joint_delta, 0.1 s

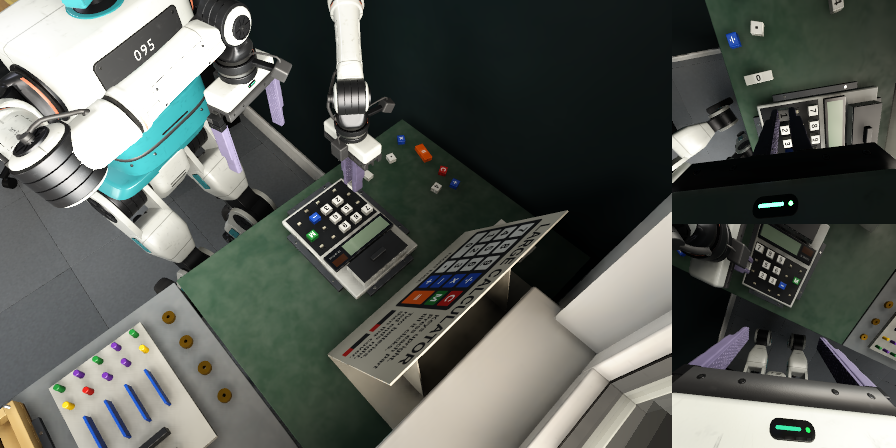R joints 110 12 -86 97 -69 96 -93, 372 8 254, 0 0 -100, 0 -100 0, 128. L joints 97 28 -108 86 -83 75 129, 512 137 67, 1 1 -100, 95 -31 1, 18. Torso joints 294. Base. Camera 830 -403 905, -30 43 -85, 85 52 -3

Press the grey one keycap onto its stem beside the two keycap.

R500500500501500500500500 L493494501505502495519482 B500500500
